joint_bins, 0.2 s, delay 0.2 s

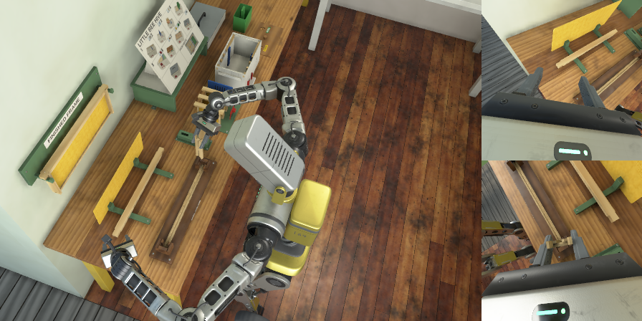R joints 74 70 -80 106 -73 59 -43, 448 -231 196, 18 55 -82, 95 -32 0, 35. L joints 91 73 -98 95 -65 40 -35, 540 303 239, 53 -52 -67, -70 -71 0, 70. Torso joints 441. Base. Camera 1 744 1781, 13 -51 -85, -94 -34 6

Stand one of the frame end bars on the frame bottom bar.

125 124 128 123 132 135 110 0 128 128 128 128 128 128 128 163 128 128 128 128
